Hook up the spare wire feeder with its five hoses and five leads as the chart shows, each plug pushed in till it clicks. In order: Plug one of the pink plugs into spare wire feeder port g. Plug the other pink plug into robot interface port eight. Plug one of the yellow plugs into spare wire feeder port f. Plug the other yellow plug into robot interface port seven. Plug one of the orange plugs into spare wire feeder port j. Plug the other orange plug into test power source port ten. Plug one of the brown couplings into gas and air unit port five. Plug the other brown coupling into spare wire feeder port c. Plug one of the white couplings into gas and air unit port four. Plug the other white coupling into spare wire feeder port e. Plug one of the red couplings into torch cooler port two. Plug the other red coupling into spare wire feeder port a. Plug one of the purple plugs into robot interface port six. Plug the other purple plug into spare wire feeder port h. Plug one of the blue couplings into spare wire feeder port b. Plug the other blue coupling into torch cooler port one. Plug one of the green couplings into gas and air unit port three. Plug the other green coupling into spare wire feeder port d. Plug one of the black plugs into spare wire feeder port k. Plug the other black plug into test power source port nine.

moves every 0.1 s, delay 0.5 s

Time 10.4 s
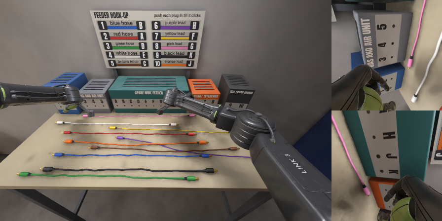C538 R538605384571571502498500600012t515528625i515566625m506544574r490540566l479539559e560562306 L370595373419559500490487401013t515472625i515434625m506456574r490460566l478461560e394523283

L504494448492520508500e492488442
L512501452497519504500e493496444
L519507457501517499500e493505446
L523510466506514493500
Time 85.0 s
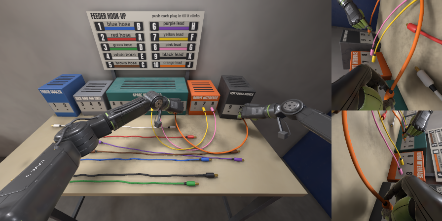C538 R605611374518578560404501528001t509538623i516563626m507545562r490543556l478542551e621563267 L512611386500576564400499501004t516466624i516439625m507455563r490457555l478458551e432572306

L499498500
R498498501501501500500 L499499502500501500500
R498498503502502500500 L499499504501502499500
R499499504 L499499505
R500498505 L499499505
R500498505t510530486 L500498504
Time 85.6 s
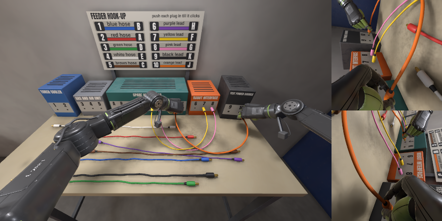C538 R605611373518578560404501528001t509538623i516563626m507545562r490543556l478542551e622563267 L512611386500576564400499501004t516466624i516439625m507455563r490457555l478458551e432572306

R500497505 L499498503t503471487
L499499502
hold
hold
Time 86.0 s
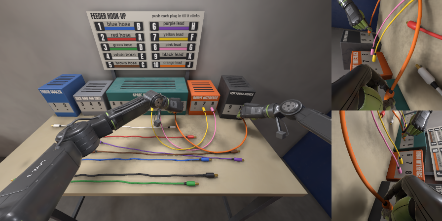C538 R605611375519577561405500530001t509538623i516563626m507545562r490543556l478542551e621563268 L512611388501576565400500502004t516466624i516439625m507455563r490457555l478458551e433572306

R499498496
R498498490
R499499491
R499498495
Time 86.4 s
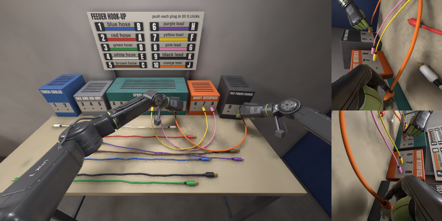C538 R605611376519577560404500529001t511537624i517562626m507545562r490543556l478542551e620563270 L512611390502576565400500502004t516466624i516439625m507455563r490457555l478458551e435572307

hold
hold
hold
hold
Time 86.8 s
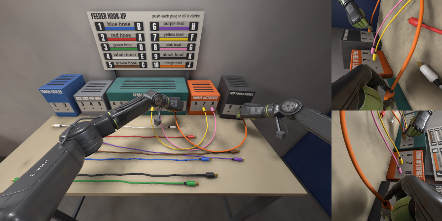C538 R605611374519577561405500530001t511537623i517563626m507545562r490543556l478542551e622563267 L512611389502576565400500502004t516466624i516439625m507455563r490457555l478458551e435572306

R500498501500499500500 Lt502471488i506530485
R501498504499497500500
R500498505e494499510
R499498505e495499509
R500498505t507531485e496498506
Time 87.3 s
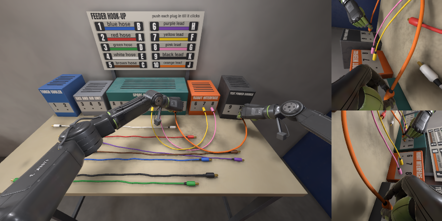C538 R605611373519577561405500530001t511537623i517563626m507545562r490543556l478542551e622563266 L512611389502576565400500502004t516466624i516439625m507455563r490457555l478458551e435572306

R499499504e496501507 Le502495502
hold
R499498501
hold
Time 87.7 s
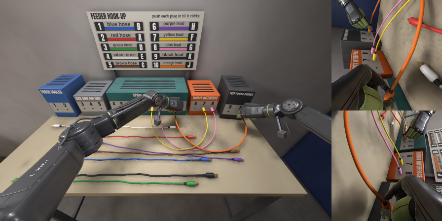C538 R605611375517578561404500527001t511537623i516563626m507545562r490543556l478542551e621563268 L512611389502576565400500502004t516466624i515439625m507455563r490457555l478458551e435572306

hold
R501498500505495499500 L497499500503501500500t502470486i506531484
R503498500510490498500t507533484i506466483 L496500500507503500500t502469486i507532484
R503498502510489498500 L496500502508503500500
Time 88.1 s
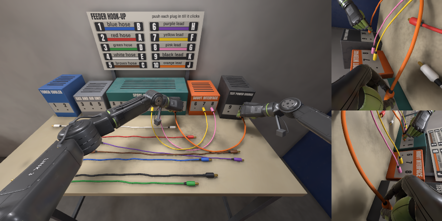C538 R606611377517578561404500527002t511537624i516563626m507545562r490543556l478542551e620563270 L512611390501576565400500502004t516466624i515439625m507455563r490457555l478458551e435570307

R502497505508491498500 L496499505506503501500
R501496509506495499500 L496498508
R500496510 L496499510502500500500
R501496513t504533483i506465482 L496499513
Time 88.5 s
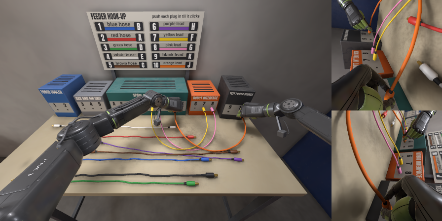C538 R606611377515575565403500523002t511537624i516563626m507545562r490543556l478542551e620564270 L511611390502574567400500503004t516466624i516439625m507455563r490457555l478458551e434571307

R502496515 L496499514
R502496513t505532484 L496500512
R502497509 Lt502468485i506531485
hold
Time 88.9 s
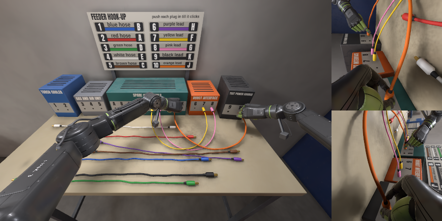C538 R606611379509568573401500512002t513537624i516563626m507545562r490543556l478542551e618567272 L511611392504570572400499507004t516466624i515439625m507455563r490457555l478458551e433572307

hold
L495500509
hold
R501497508t503524489i503472488 L496500508t501476490i504525490
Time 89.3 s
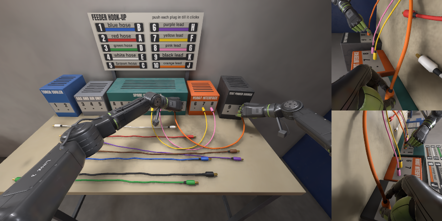C538 R607611382509568573401500511001t515538623i517563626m507545562r490543556l478542551e616568276 L512611394505569572400499507004t518466624i515439625m507455563r490457555l478458551e436573308

R499499503t501509497i501490497 L497500504t500492497i501509497
R498500498t500499500i501501500 L499500499t500501500i501499500
R498500498t500497500i501503500 L500500498t500503500i501497500
R498499498t500496500i500505500 L499498498t500505500i501496500
R498491496t500489500i499506499m500499505r500498504l500499504 L499489495t498508500i500495500m500501505r500502504l501501504
R499481492t500489500i499502499m500498507r500499504l500499503 L499476490501499500500i499496500m500502507r500501503l500501503
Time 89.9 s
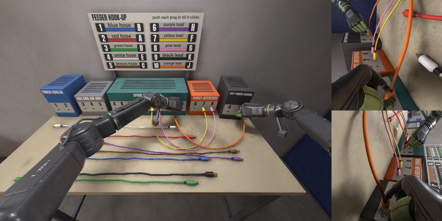C538 R607611382508568573401500511001t515538623i517564626m507545562r490543556l478542551e616568276 L512611394505569572400499507004t518465624i515438625m507455563r490457555l478458551e436573308

R498473487500502499500t499493501i498499500m500499508r500498507l501498506 L499465480500495500500t498503500i499499500m500501508r500502506l501502505
R496469481500505500500t500498500m500500506r500499504l500499503e514483482 L495462471500490500500m500500506l500501503
R494469476501509500500t500501500m500500505r500500503l500500503e517481473 L483469466500484500500t499500500m500499504
R491474472501513500500t500501500m500500502r500500502l500500502e517482467 L470480466500479499500r500500502l500500502
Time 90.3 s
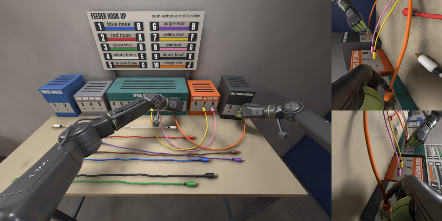C538 R606611380509568573401500512007t515534624i517567626m507545562r490543556l478542551e618568271 L512611392504569572400499506009t518469624i516434625m507455563r490457555l478458551e434572306

R487483473502516501500m500500502r500500502 L462491471500478498500r500500502
R485491476503517502500r500500502 L459498476499479499500r500500502l501500502
R485496480503516502500r500500502l501500501 L459502479499481499500m500500501r500500502
R486499483503515502500 L462502481499482499500r500500502l500500502
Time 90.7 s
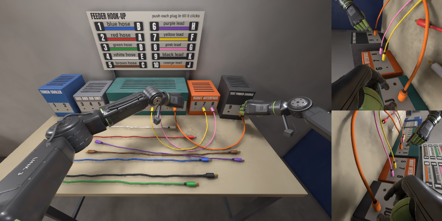C538 R606602375512568573401501516017t515524624i515569626m507544571r490541562l478539557e622563265 L511599385499569573400499499015t516474624i515431625m507457572r490459562l478461556e427567306

R486500483503515502500r500499501 L463503481499483500500l500500501
R485501482502516502500 L461503479499482500500
R485501481503518502500 L458503477499480500500
R483502481503519502500 L454504477499479500500
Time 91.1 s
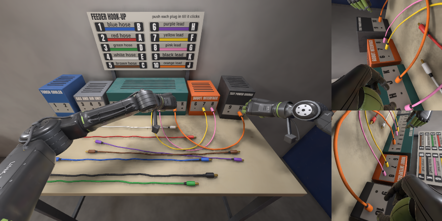C538 R602595365527566570407499537016t515525624i515568626m507543574r490541565l478539559e629557252 L496594373478569569405500470016t516475624i515432625m507456573r490460564l478461558e415567303

R483502481502520502500 L452506476499479500500
R482503481501520502500 L452507476499478500500e480503486
R482504480500521502500e493506521 L452508476499477500500e482501487
R483505480499521502500 L452509475499478500500
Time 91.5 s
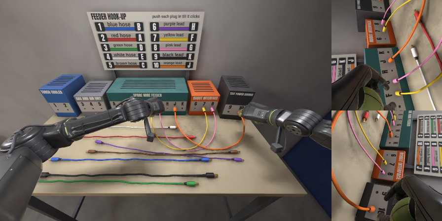C538 R596596357541564565418495556015t515525624i515568626m507543574r490540566l479539559e630556247 L479595364462569561415501447016t516475624i515432625m507456574r490460566l478461559e406570298

R483506480498521502500 L451509475498478500500
R483509480496520502500 L451510476498478500500
R483509480495520502500 L451510476499478500500
R483510481495520502500 L451511476499478500500
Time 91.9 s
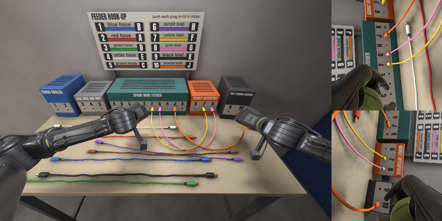C538 R590597349556564553437492577015t515525624i515568626m507543574r490540566l479539559e629559250 L459597354446570547435501424016t516475624i515432625m507456574r490460566l478461559e397571292

R484510481495520502500 L452510476499478500500e482498479
R487509484495517501500 L460508480499482500500
R490506487496512501500 L470506485499486500500
R495503493497507501500 L483503491499492500500
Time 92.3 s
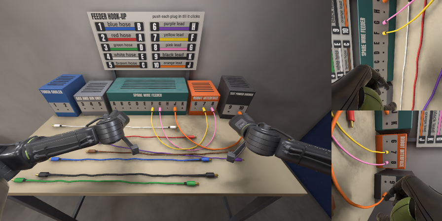C538 R584600340567567532463492593015t515525624i515568626m507543574r490540566l479539559e625563262 L439600343435571527463501407016t516475624i515432625m507456574r490460566l478461559e389572284

R499501497
hold
hold
hold
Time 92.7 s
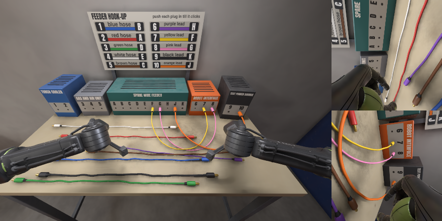C538 R578605331571570509490498599015t515525624i515568626m507543574r490540566l479539559e617568275 L419605333430571506492501400016t516475624i515432625m507456574r490460566l478461559e381572275

hold
hold
R501500499 L501500499
hold
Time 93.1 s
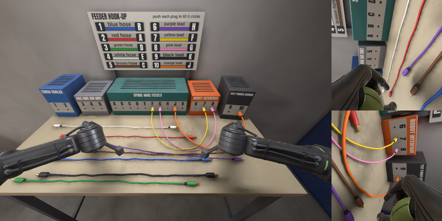C538 R577606329570571503496500600015t515525624i515568626m507543574r490540566l479539559e614569277 L415606330430571500499500400016t516475624i515432625m507456574r490460566l478461559e380572273

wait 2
R500511499t500501500i500498500 L500506500
R500523498t501508499i501490498m500500499r500500499l500500499 L500515500
R500532498t500504500i500496500m499500500l500499500e497510499 L501523500
R500533499t500509498i501491498m500500499 L501527500
R500524500501500500500t499498500i499501500m500500501l500500501 L501526500500501500500
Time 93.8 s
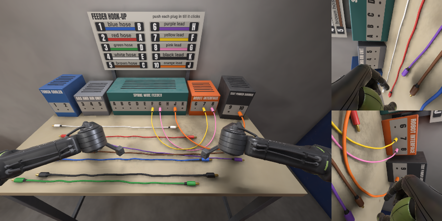C538 R577606329571571503496500600015t515525624i515568626m507543574r490540566l479539559e614569277 L415606330430571500499500400016t516475624i515432625m507456574r490460566l478461559e380572273

R500513499t499498501i499502501 L500522500
R500507499t500497501i499505501r500500501 L500517499
R500506499500500500500 L500513499
R500505499i500501500 L500508499
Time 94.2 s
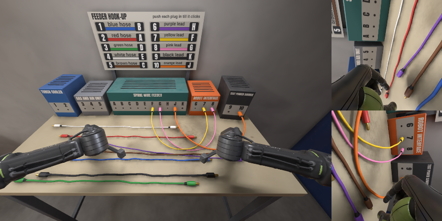C538 R577614329571571502496500600007t516530624i516562625m506543574r490540566l479539559e614572276 L415612331430571500499500400016t516475624i515432625m507456574r490460566l478461559e380575272

R500503500 L500504499
hold
Lt501494499i501507498m500500498r500500499l501500499
Lt502487498i502514497m500500497r500500497l501500497
